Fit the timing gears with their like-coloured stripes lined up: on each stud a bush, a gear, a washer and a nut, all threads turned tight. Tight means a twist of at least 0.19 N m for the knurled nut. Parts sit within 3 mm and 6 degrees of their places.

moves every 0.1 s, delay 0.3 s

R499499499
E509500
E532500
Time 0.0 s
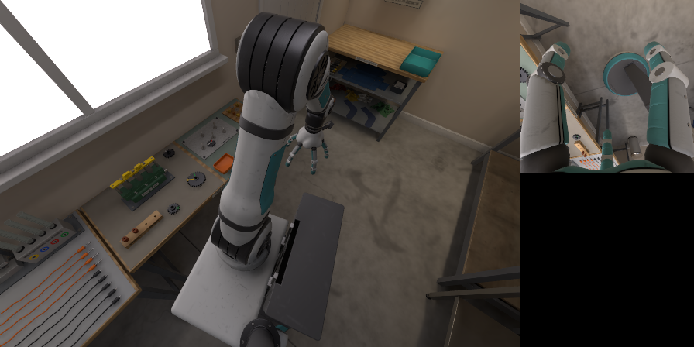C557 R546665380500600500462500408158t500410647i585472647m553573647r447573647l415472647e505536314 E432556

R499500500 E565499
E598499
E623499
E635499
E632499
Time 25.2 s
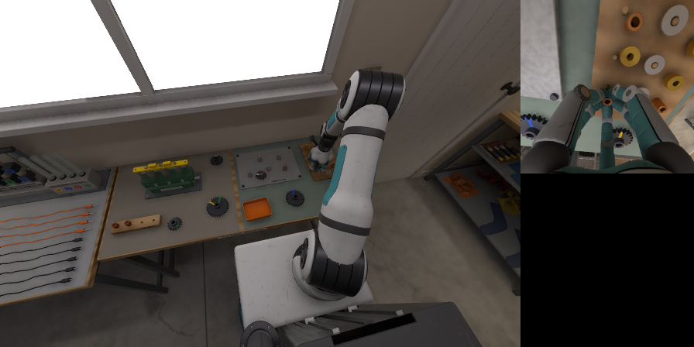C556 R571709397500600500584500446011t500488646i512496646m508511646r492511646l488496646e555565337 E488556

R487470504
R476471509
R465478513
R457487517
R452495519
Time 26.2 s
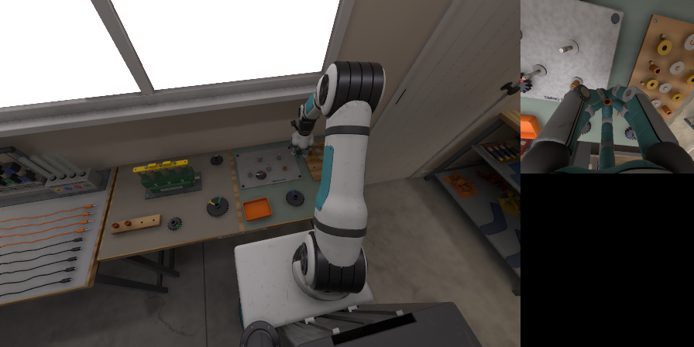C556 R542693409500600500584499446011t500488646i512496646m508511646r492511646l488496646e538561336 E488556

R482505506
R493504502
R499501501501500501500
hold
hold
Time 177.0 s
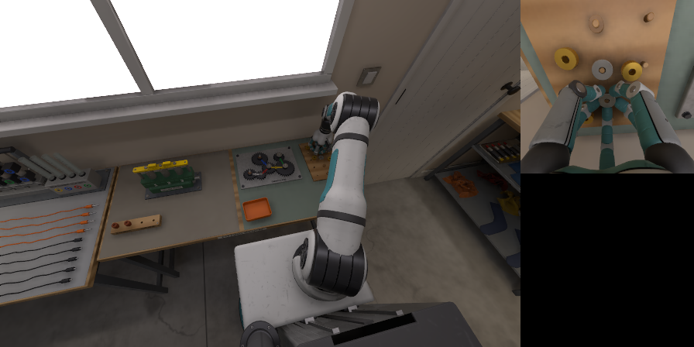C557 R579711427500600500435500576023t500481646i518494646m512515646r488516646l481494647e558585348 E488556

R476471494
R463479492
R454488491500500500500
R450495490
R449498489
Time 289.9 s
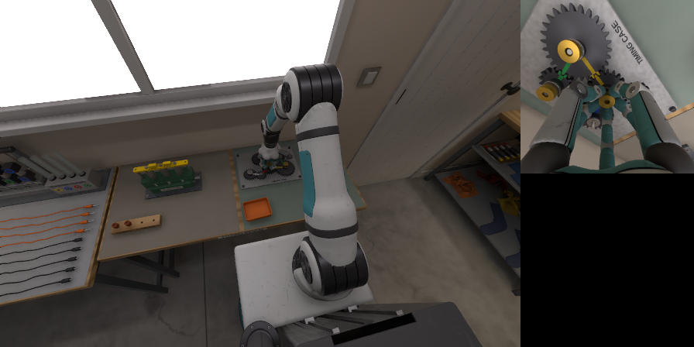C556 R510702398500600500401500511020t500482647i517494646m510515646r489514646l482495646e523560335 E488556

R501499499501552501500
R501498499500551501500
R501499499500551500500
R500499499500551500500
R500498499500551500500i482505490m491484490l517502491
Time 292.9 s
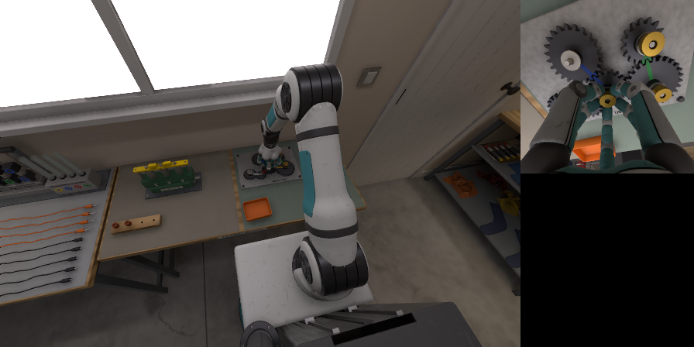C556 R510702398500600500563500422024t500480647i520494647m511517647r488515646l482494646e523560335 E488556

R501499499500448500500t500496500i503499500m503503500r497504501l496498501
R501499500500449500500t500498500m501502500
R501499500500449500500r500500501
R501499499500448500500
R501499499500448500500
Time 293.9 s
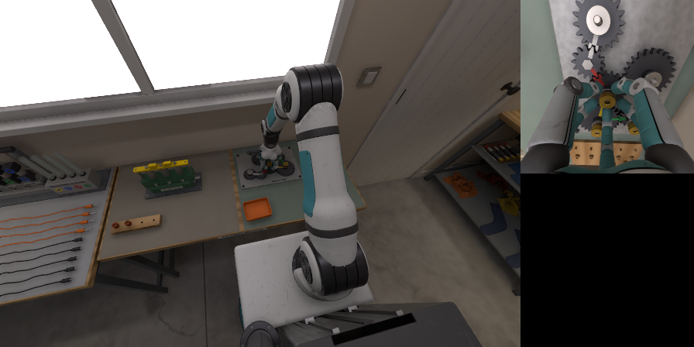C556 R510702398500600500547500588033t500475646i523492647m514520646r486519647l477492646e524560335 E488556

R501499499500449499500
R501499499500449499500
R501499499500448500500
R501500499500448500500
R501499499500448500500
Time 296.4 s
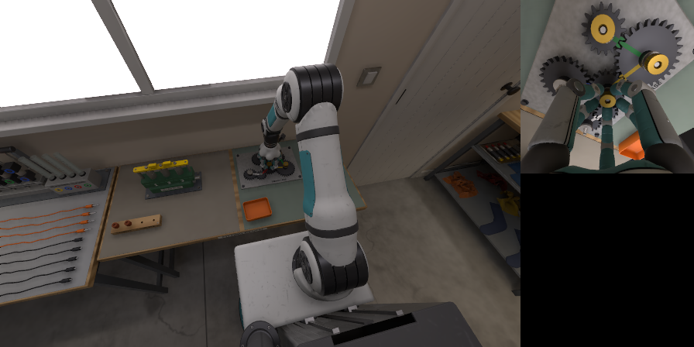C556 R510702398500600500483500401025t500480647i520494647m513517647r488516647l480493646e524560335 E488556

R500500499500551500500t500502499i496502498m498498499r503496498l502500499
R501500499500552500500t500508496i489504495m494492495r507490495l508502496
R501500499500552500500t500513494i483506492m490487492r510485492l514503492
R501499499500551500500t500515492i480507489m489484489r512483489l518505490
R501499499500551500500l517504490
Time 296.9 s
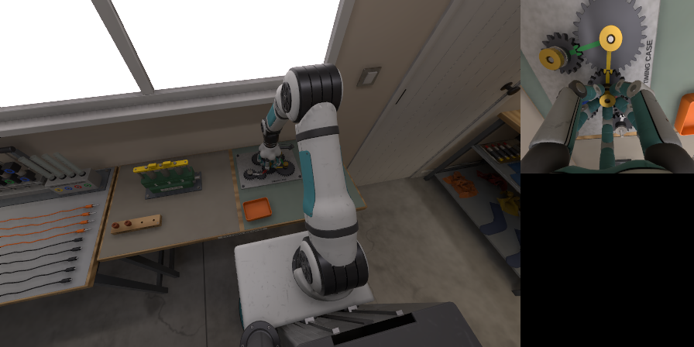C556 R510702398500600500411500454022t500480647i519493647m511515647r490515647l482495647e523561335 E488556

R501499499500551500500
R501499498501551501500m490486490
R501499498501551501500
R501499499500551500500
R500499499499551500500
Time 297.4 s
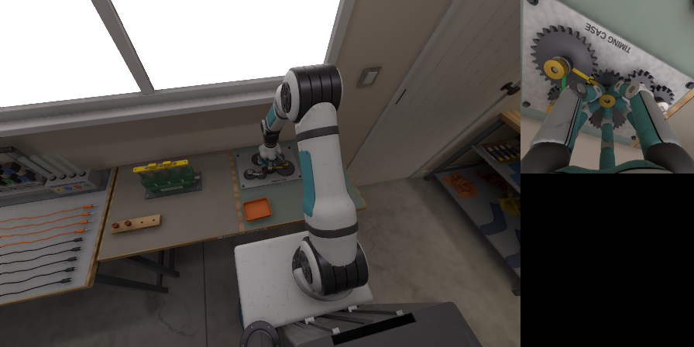C556 R511702398500600501412500548020t500481647i517493647m510514646r490514647l483495646e524560335 E488556

R500499498500552501500i482507490l518503490
R500499498500552501500
R500499499500551500500
R500499499500551500500
R500499499500551500500
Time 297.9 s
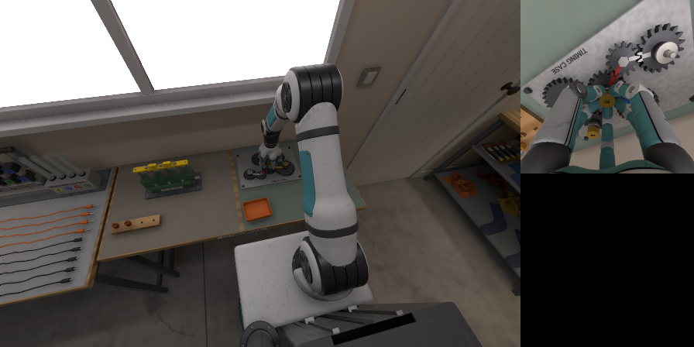C556 R510702398500600500492500600020t500482647i517494647m510515646r490514647l483495646e523560335 E488556

R500499499500551500500
R500499499501551501500
R500499499501551501500
R500499499500552500500
R500499499500552500500
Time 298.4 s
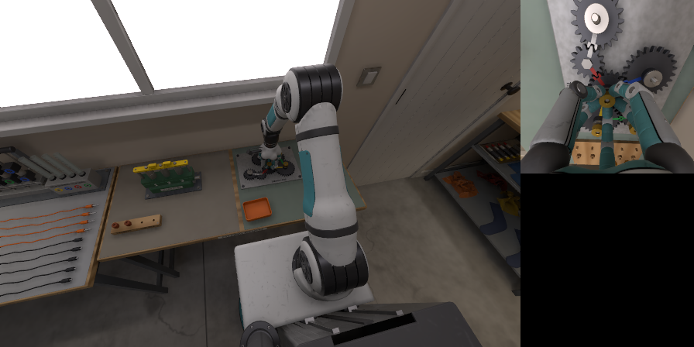C556 R511703398500600500578500563020t500482647i517494647m510515646r490514647l483495646e523561335 E488556

R500499499500551500500
R500499499500551501500i482505490m491484490r511483489l518502490
R500499499501551500500
R500499499501551500500
R500499500500547500500
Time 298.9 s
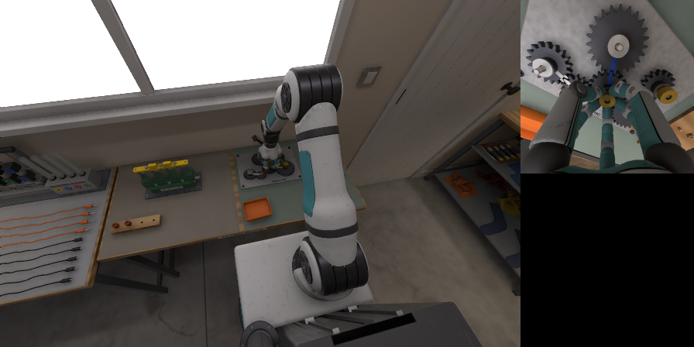C556 R511703398500600500595500470020t500482647i518494647m510515646r490514647l483495646e524561335 E488556

R500499500500541501500
R500499500500527500500
R500499500500511500500
hold
hold
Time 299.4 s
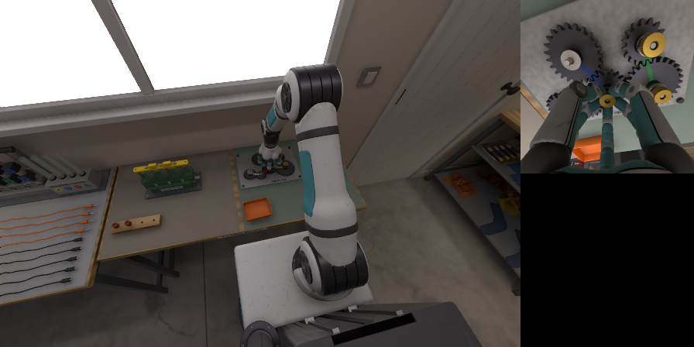C556 R510703398500600500546500411020t500481647i518494647m511514646r490514647l483495646e523561335 E488556

R501499500501501500500t500510496i487504494m493490494r507489494l512501494
Rt500502499i497501499m498498499r502497499l503500499
R500499500500494500500t500499500i501500500m501500500r500501500l499500500
R501500500500485500500m501500500
R501500500500469500500t500499499i500499499m501500499r500500499
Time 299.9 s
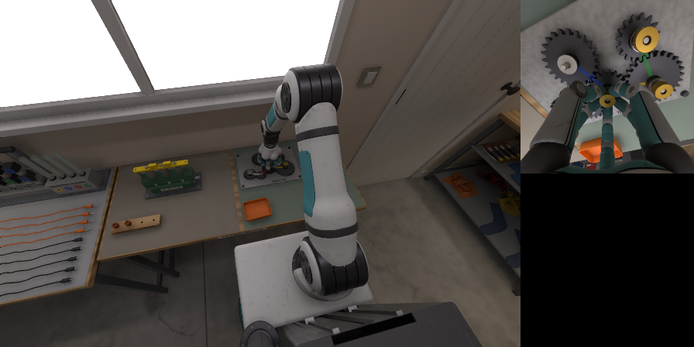C556 R511702398501600500542500409021t500481647i518493648m511515647r490515648l483495646e523561335 E488556

R501500499500455500500i500499499r500500499l499500499
R501499499500450500500t500496500i503498500m502502499r499502499l496499500
R501499499500449500500t500496500i505498499m503504499r496505499l495498500
R501499499500448500500i504499500r496506499
R501499499500448500500i502500500m501502501r497503500
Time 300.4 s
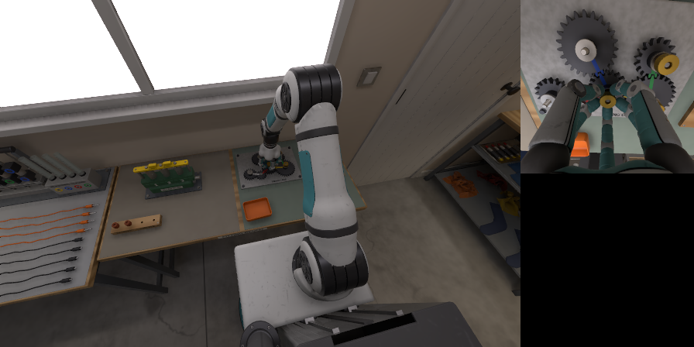C556 R510703398501600500588500453026t500479646i520493647m513517647r488516647l481494646e523561335 E488556

R501499500500449500500m500500501r499501500
R501499500499449500500
R501499499499449500500r501499500
R501499499500449500500
R501499499500449500500
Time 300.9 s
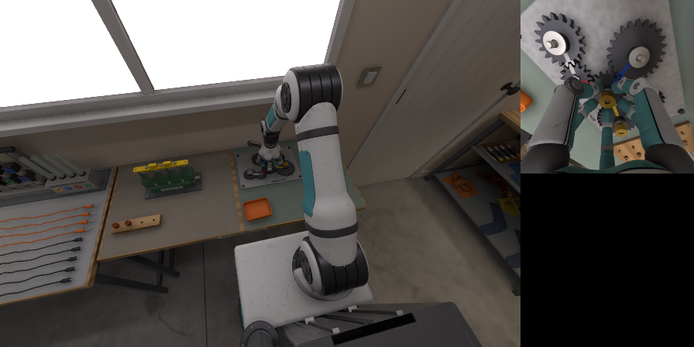C556 R510703398500600500588499548034t500476646i524492647m515520647r485521647l477493646e523561335 E488556

R501499499500449500500
R501499499500449500500
R501499499500448500500
R501499499500448500500
R501499500500449500500
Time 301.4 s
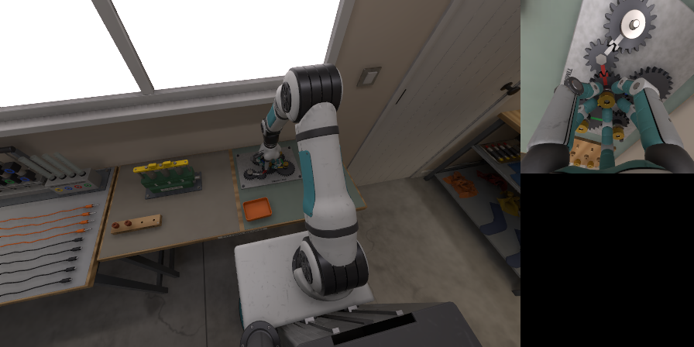C556 R510703398500600500509500600033t500476646i524492647m515520647r486520647l477492646e523561335 E488556

R501499500500449500500
R501499499500449500500
R501499499500449500500
R501499499500449500500
R501499499500448499500
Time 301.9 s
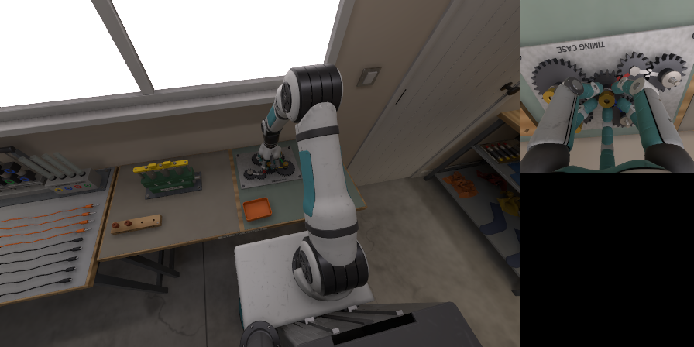C556 R510703398500600500422500562033t500476646i524492647m515520647r486520647l477492646e524561335 E488556

R501499499500448499500
R500499499500450500500
R501500499500454500500
R501500499500461500500
R501499499500477500500
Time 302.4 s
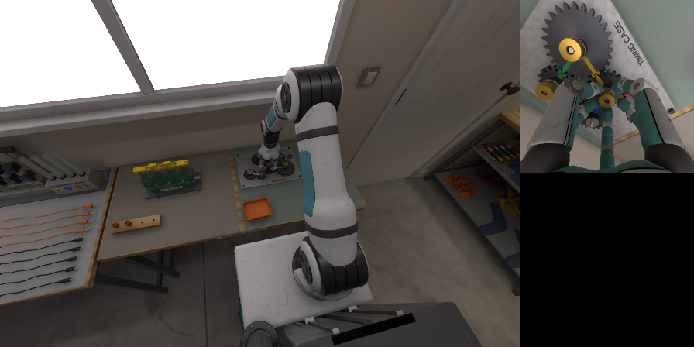C556 R510703398500600500405500470033t500476646i524492647m515520647r486520647l477492646e523561335 E488556

R501499500500492500500
hold
R501499499
Rt500501500i498501500m499499500r501499500l501500500
R501498499500501500500t500505500i495502500m497496500r503496500l504501500
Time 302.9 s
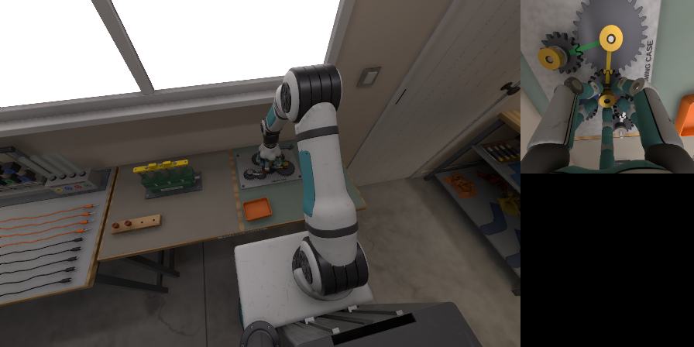C556 R510703398500600500423500436033t500476646i524492647m515520647r486520647l477492646e523561335 E488556

R501498499500503500500i494502500
R501499499500508501500t500505500i494502500m496495500r503496500l504502500
R501499499500514501500t500500499i494502500m496495500r503495500l505502500
R501499499500529500500t500499500i499501499m496495500r503495500
R501499499500544500500t500503499i495502498m497497498r502497499l503500499
R501500500500550500500t500510496i488505493m493491493r506491494l510502494
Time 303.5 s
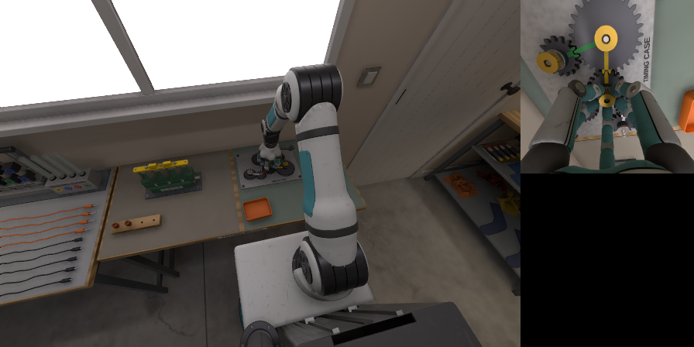C556 R510702398500600500416500446023t500480647i519494648m511515648r489516647l481494647e524561335 E488556

R501500500500551500500t500515493i481507489m488486488r510485489l518504489
R501499499500552500500t500516491i478507486m486483486r512482486l521505487
R501499499501552500500
R501499499501551500500t500515492i479506487m487484487
R501498499500551501500l521503487
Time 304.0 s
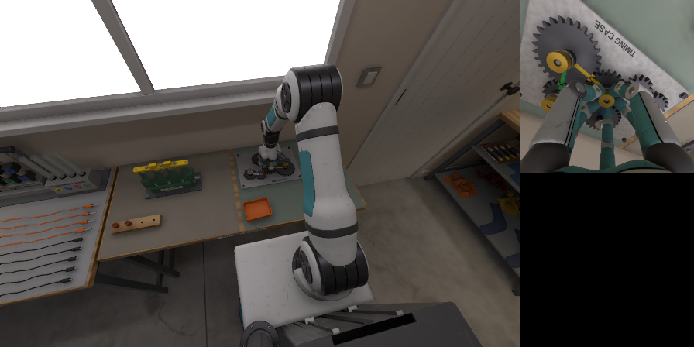C556 R510703398500600500406500535019t500481646i517495647m510513646r490515647l482495646e523561335 E488556

R501499499500552501500r511482487
R501499499500552500500
R501498498500552500500
R501499498500552500500
R501499498500551501500
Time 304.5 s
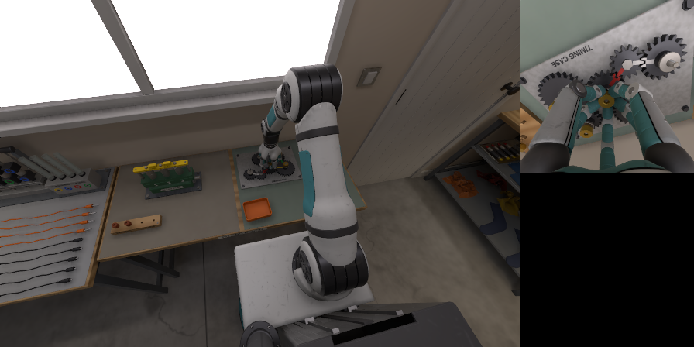C556 R510703398500600500478500597019t500481646i516495646m510513646r490515646l482495646e523561335 E488556

R501498498500551501500
R501499498500550500500
R501499498500545500500i480506488r510481487l521502488
R500498498500539500500
R500499498500533500500
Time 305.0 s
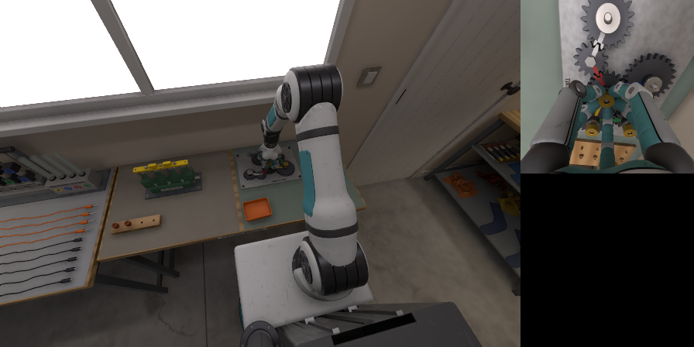C557 R511703398500600500568500573019t500481646i516495646m510513646r490515646l482496646e523561335 E488556

R500499498500529500500
R500498498500527500500m486485488l522500488
R500498498500527500500
R500499498500528500500i480508487m484486487r508480487l522499488
R500498498500528500500
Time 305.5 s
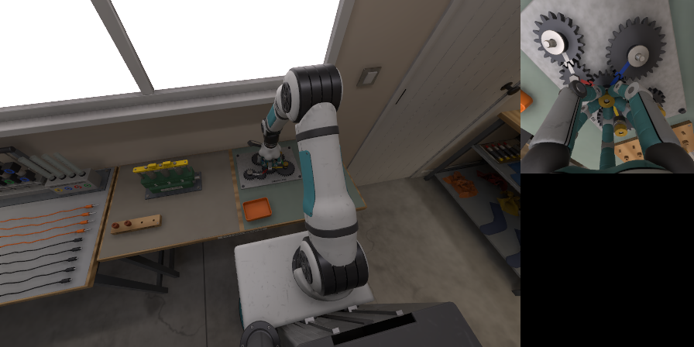C556 R511703398500600500598500519019t500481646i516493647m511513646r491515646l482496646e523561335 E488556

R499498498500528500500i481510487r506479487l522497488
R499498499500525500500i481511487m482488487l522496487
R500498499500518500500i482513487r504477487
R500498498500513500500i483514488m480489488r502476487l522497488
R500498498500510500500
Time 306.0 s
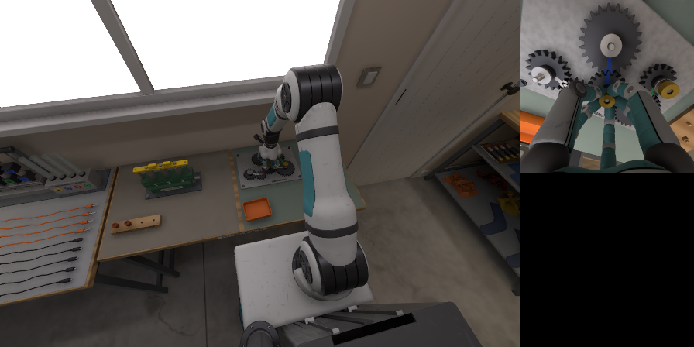C557 R511703398500600500595500469020t500482646i515491646m513511646r494517646l482496646e523561335 E488556

R500498498500510500500i484515489m479491488r501475487l523496488
R500498498500510500500i485516489l523495488
R500498498500509500500i485517489m478491488r500474486
hold
R501499499500499500500
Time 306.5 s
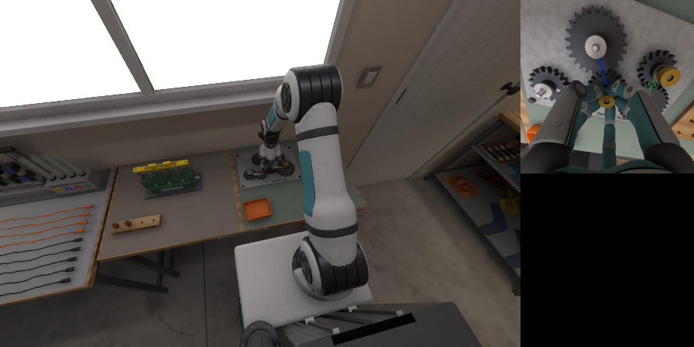C557 R511703398500600500587500451019t500482646i515491646m513511646r494517646l482496646e523561335 E488556

Ri486518489m478492488l522504487
Rt501513493i487512490m480491488r502473486l516513489
Rt501513493i487508491l516516489
Rt501513492l515517488
R501499499500500500500t501513492i487506491l514517489
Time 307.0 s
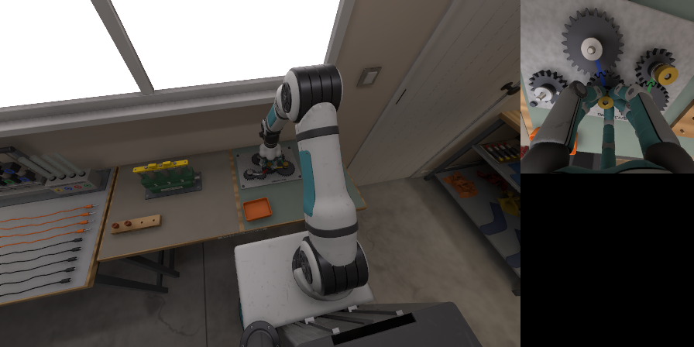C557 R511703399501600500586500450019t500483646i515498646m511512646r491518647l486486645e524561335 E488556

Rt501513493i487506492r503473485l514518489
Rt501512493i487505492l514520489
Rt501512494i488504493l514521489
R501499499t501512494l513522489
Rt501511494i488503493l513523488
Rt501511494m482489488l513524488
Rt501511494i489502494l513525488
Rt501510494l513526487
Rt501506497i494501497m491493494r504484492l510511493
R501499496t500501500i499500500m499499500r500498500l501501500
R501499495500501500500t500499500i501500500m500501500r499500500l500499500
Rr499500500l499500500
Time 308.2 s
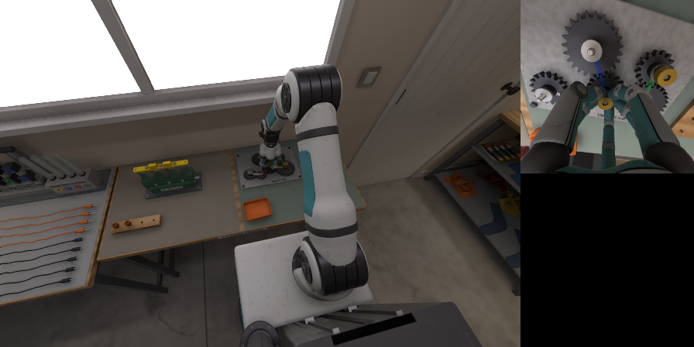C556 R511703399501600500586500450019t500484645i513497645m510512646r491519647l484488646e524561335 E488556

Rt500500499i500500499m499501499r498500500l498501500
Rt500500499i500500499m499501499r499501500l498501500
Rt500496499i503499499m501504499r497504500l495500500
Rt500493499i507497499m503507499r496503499l492502500
Rt500493501i509496500m503507500r496501500l493503501
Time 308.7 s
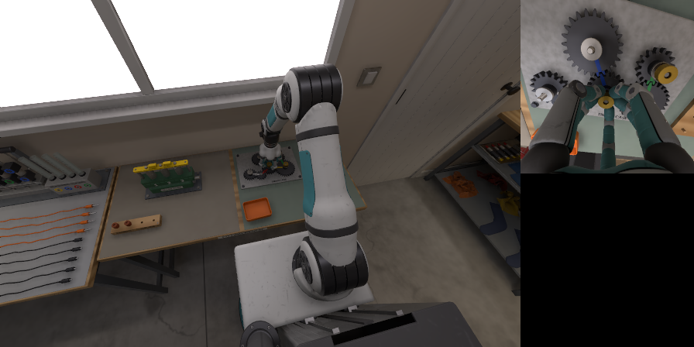C556 R511703399501600500586500448024t500481646i517496646m512514647r490520647l483486646e524561335 E488556

Rt500496501i506497501m502504501r497499500l496504501
R500497499t500499501l499503501
R501493499500500501500i500500501
R503488500499499501500t500501500l501502500
R506485502499497500500i499500500r500499500
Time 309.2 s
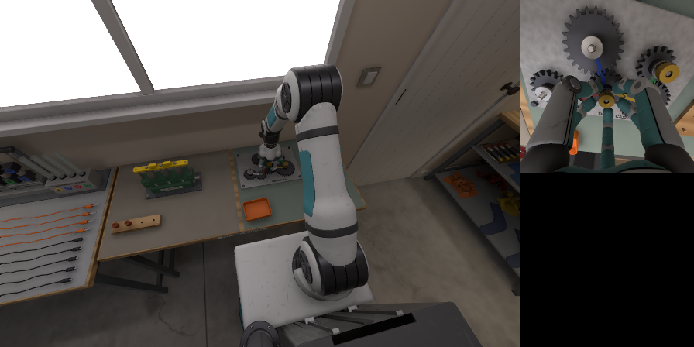C556 R511702398501600500586500449036t500474646i525492646m515521647r485522647l475490647e523561335 E488556

R511486505500492500500l500501500
R521489509500484500500
R531493513500474500500
R536496516500464501500
R537498517500458501500
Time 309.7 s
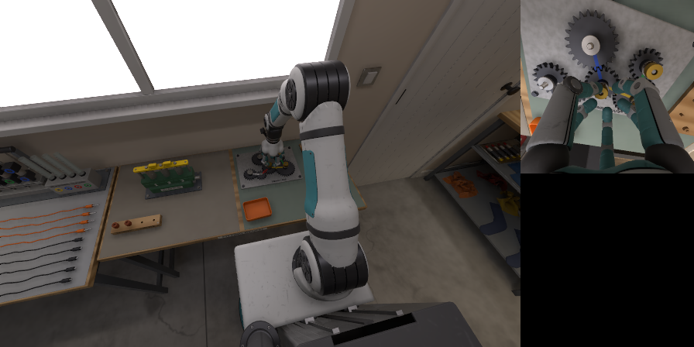C556 R516696401500600499592500461035t500475646i524492647m515521647r485521647l476492647e527558333 E488556

R536499517501457500500
R535499515501457500500
R536499515500456500500
R536499516500455499500
R536500516502456499500
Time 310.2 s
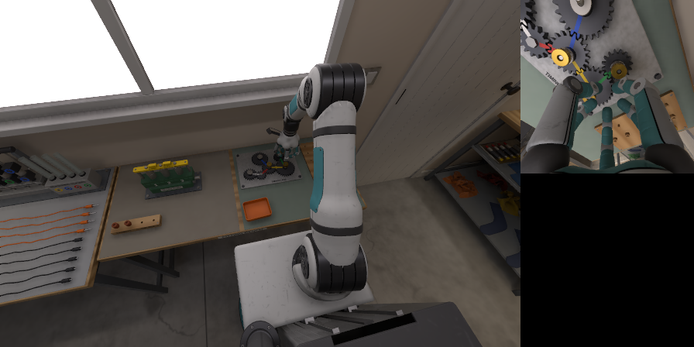C556 R535695410499600500593501536035t500475646i524492647m515521647r485521647l476492647e536561337 E488556

R535499516503457500500
R534499515504457500500
R533499515505458499500
R533500514505459498500
R533499514505459498500
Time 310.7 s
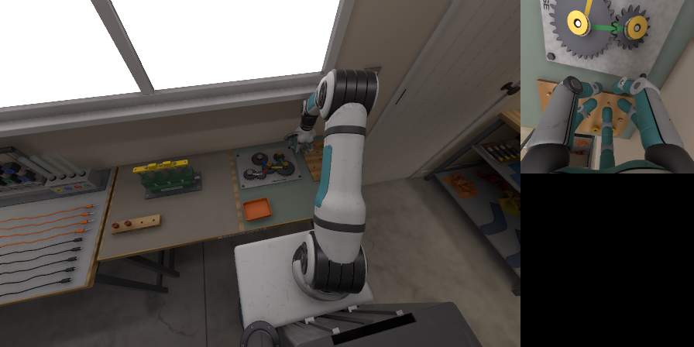C556 R555695419499600503536498593035t500475646i524492647m515521647r485521647l476492647e546566340 E488556

R533499514505459497500
R533499514505458496500
R533500515504458496500
R532501514503459495500
R530501513502462495500
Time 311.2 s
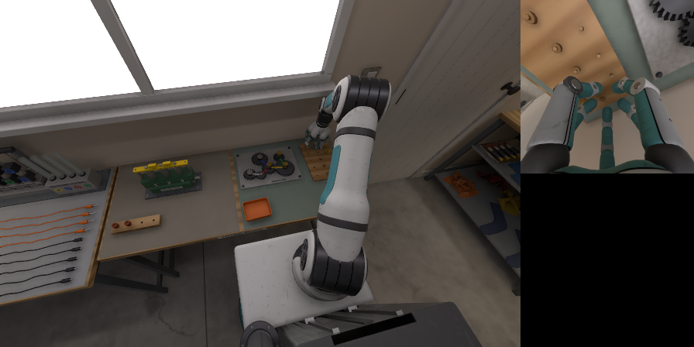C556 R573695427498599511458489590035t500475646i524492647m515521647r485521647l476492647e555571342 E488556

R523502510501469496500
R515503506501479497500
R507503503501488498500
hold
hold
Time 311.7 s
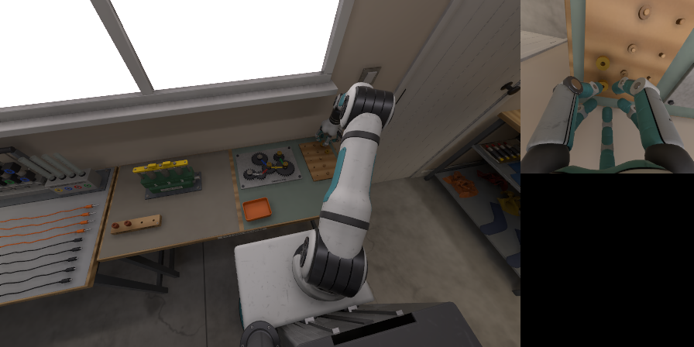C557 R587697434497599512413492548035t500475646i524492647m515521647r485521647l476492647e562580344 E488556

hold
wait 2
R499498499
hold
R499499499
hold
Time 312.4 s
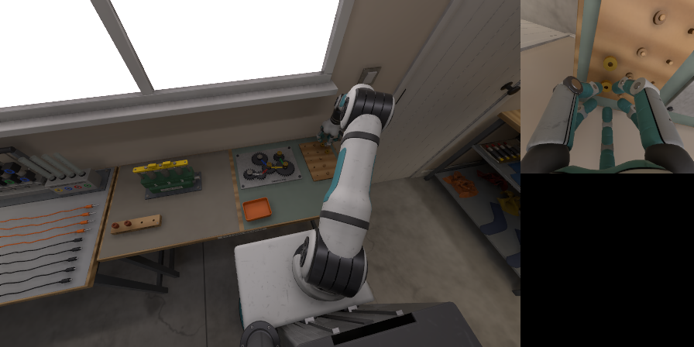C556 R588698434498599512411492544035t500475646i524492647m515521647r485521647l476492647e562581345 E488556

hold
R499504501499500500500
R499511504
R499517505499500500500
R499519505499500500500
R499518503497500499500
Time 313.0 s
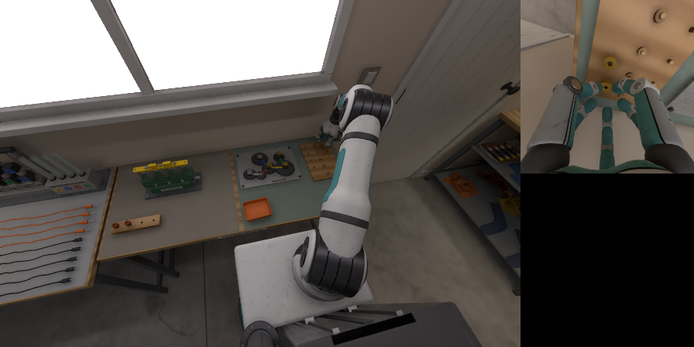C556 R588700435498599511411493545035t500475646i524492647m515521647r485521647l476492647e562583346 E488556

R499516502495500498500
R499512501494500499500
R499507500494500499500
R500503499496500499500
hold
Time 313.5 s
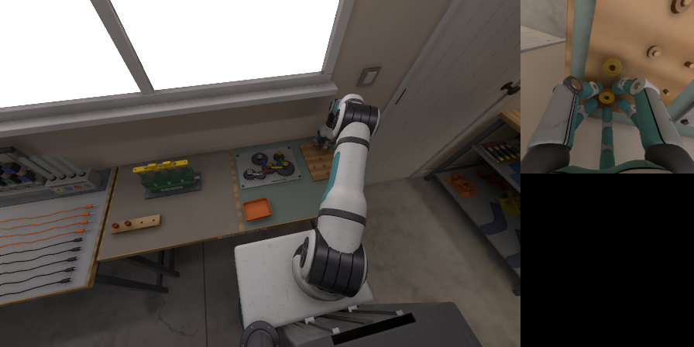C557 R587710437499600504411497545035t500475646i524492647m515521647r485521647l476492647e562596350 E488556

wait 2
Rt500501500i498500500m499498500r501498500l502501500
Rt500504500i495501500m497496500r503495500l505502500
Rm497496500
Rt500504501i495502500m497496500r504495500l505501500
Rt500504501i495502500m497495500r504495500l506501500
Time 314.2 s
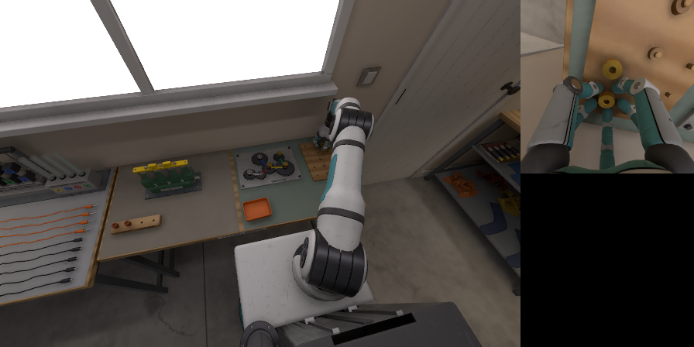C557 R588711437500600500411500545033t500475646i524492647m514520647r486520647l476493647e562599351 E488556

Rt500505500i495502500m497495500r504495500l506502500
Rt500502499i499501499m499499499r502498499l502501499
Rt500506496i492503495m495493495r506492494l508503495
Rt500511494i485505491m491488491r510487490l515505491
R499499499t500514492i481506488m488484488r512483487l519506488
